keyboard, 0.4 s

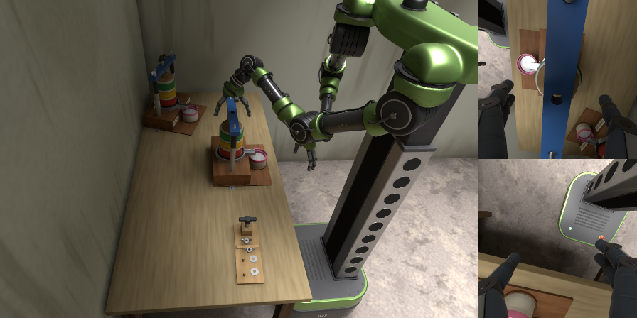R 381 1060 1167, 0 100 0, 46 0 -89, 115, tips 0 -67 145, 12 65 147, -12 65 147. L 20 815 1183, 2 100 0, -100 2 -10, 126, tips 0 74 146, 12 -74 147, -12 -73 147. Base. Camera 1135, 4 68 73, 100 -6 0

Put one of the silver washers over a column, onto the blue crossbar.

L> d2 r43 s16 x29 thumb 0 -16 0 index 0 17 0 middle 0 16 0
